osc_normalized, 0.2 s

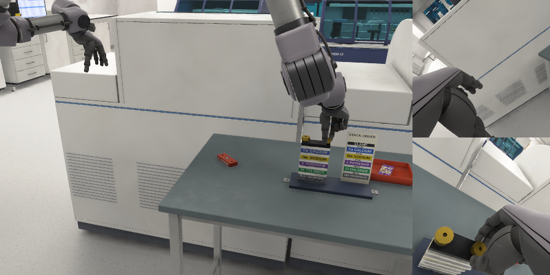R 367 -440 173, 0 0 -100, 97 -24 0, 22, tips 15 28 125, 22 65 125, 5 65 126, -11 40 66, -27 38 59. L 397 395 360, 0 0 -100, -100 0 0, 96, tips 15 12 123, 26 -105 124, 5 -106 125, -16 -106 122, -40 -102 103. Base. Camera -785 -368 628, 89 26 -38, 27 -96 -1

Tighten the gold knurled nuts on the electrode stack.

[0.000, -0.002, -0.004, 0.001, -0.001, -0.474, 0.92, 0.031, 0.236, -0.106, -0.007, -0.112, -0.043, 0.000, -0.109, -0.055, 0.000, 0.000, -0.017, 0.000, -0.001, -0.018, 0.000, 0.000, 0.000, 0.000, 0.000, 0.000, -1.00, 0.000, 0.000, 0.000, 0.000, 0.000, 0.000, 0.000, 0.000, 0.000, 0.000, 0.000, 0.000, 0.000, 0.000, 0.000, 0.000, 0.000, 0.000]
